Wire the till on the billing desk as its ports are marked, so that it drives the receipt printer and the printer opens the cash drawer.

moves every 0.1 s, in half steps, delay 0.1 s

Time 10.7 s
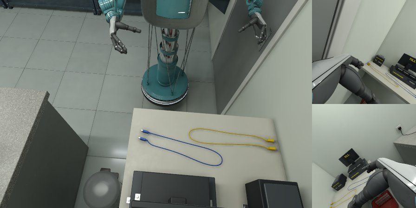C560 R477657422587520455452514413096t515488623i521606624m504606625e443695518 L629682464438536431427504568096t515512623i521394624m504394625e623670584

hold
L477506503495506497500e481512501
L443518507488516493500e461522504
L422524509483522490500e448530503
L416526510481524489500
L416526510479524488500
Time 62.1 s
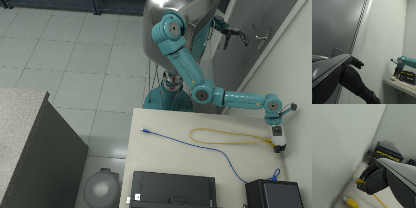C560 R644716326539592492492495400009t516541623i521566625m504563626e559687378 L622712477498530405416551518096t515512623i521394624m504394625e536699541

Ri498505499m501505499
Rt502510496i499504499m502505499
Rt502510496i500499499m501505499
Rt501510496i502491498m500505499
hold
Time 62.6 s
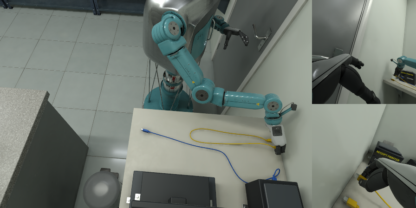C560 R644716326539592492492495400009t518548621i520573625m506571625e559687378 L622712477498530405416551518096t515512623i521394624m504394625e536699541

Rt501509496m498498501
Rt502510495m497495501
Rt503511495
Rt503512494m498494500
Rt503513494m500494499
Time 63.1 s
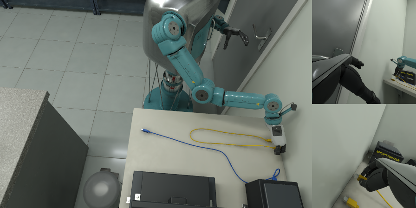C560 R644716326539592492492495400008t517549621i522572624m503572626e559687378 L622712477498530405416551518096t515512623i521394624m504394625e536699541

Rm502494499
hold
R497498498503504499500m503501498
R489490496512512491500m503501497e495500493
R482484495519520483500m503501497e491502492
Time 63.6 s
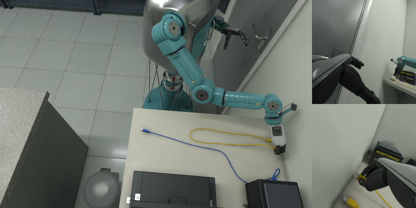C560 R644716326539592493489497401007t519549621i522572625m505572626e559687378 L622712477498530405416551518096t515512623i521394624m504394625e536699541

R479484493521524482500m501499497e488500489
R479482493521524482500i499490498m499496499e486498483
R481482494521524482500m497494500e487500486
R479484493522526480500
R479484493522526480500
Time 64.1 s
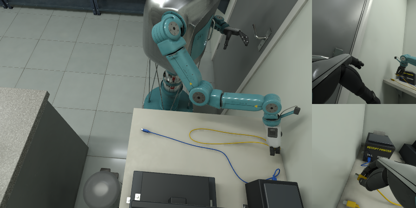C560 R639711325554584500469520407007t518550621i522573625m505572625e555687375 L622712477498530405416551518096t515512623i521394624m504394625e536699541

R480484495521524482500
R480486495521524482500
R481490494521524482500
R481490494521524482500
R479492493521524482500e484504491
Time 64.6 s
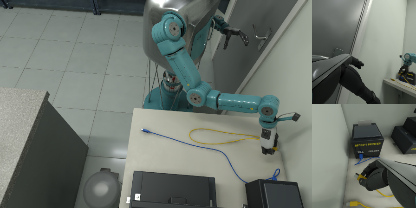C560 R634706323569572502454547424007t518550621i521573625m504571625e554689376 L622712477498530405416551518096t515512623i521394624m504394625e536699541

R480494491520524481500e477504487
R478498490520524481500
R480502491521524482500
R480504491521524482500
R481506489522524480500
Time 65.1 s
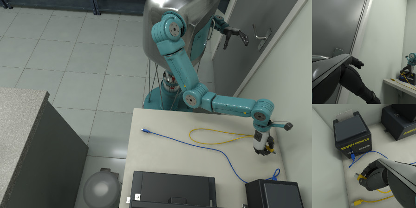C560 R629705321580560498449566444007t518550621i521573625m504571625e550692375 L622712477498530405416551518096t515512623i521394624m504394625e536699541

R481508489522524480500
R481510489521524482500e486512501
R481514489521524482500e476512493
R480514487521524482500e479512500
R479514488521524482500e488512509
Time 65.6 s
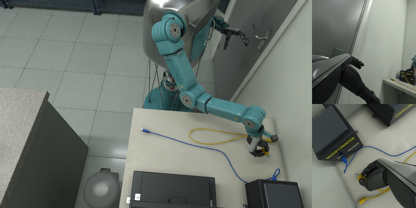C560 R624708317588546490453583471007t518550621i521573625m504571625e546695376 L622712477498530405416551518096t515512623i521394624m504394625e536699541

R481514489521524482500
R482518487522524480500
R480520487522524480500
R480518487521524482500
R482516487520524481500
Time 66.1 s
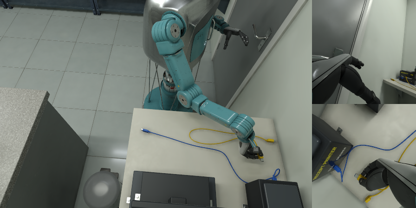C560 R619712313592534478465594499007t518550621i521573625m504571625e545698379 L622712477498530405416551518096t515512623i521394624m504394625e536699541

R484514491518522485500
R491508495509514491500
R497502498504504497500
hold
hold
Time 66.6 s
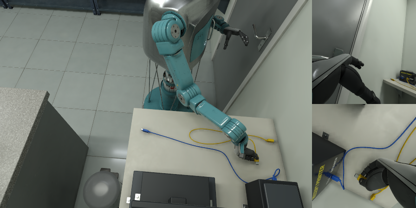C560 R616714311591528470475596513007t518550621i521573625m504571625e545700381 L622712477498530405416551518096t515512623i521394624m504394625e536699541

Rt500505498i500497501m500500501
Rt503518488i500491501m501500500
hold
Rt502517489i499489500m501498499
Rt501512493i499487499m501494499
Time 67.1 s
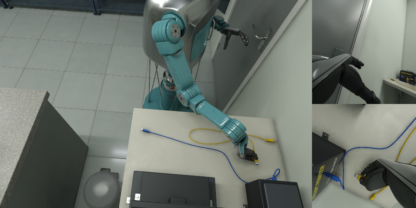C560 R616714311591528470475596513006t519554618i522576627m505575626e545700381 L622712477498530405416551518096t515512623i521394624m504394625e536699541

Rt501510494m500490497
Rt501509494
hold
hold
hold
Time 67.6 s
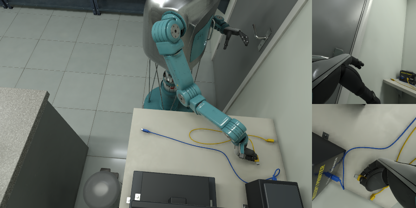C560 R616714311591528470475596513006t519552618i521574628m504572625e545700381 L622712477498530405416551518096t515512623i521394624m504394625e536699541

R501506489493506508500
R502510476486512517500
R502512471483514522500
R501512469486514522500
R501510462487512520500
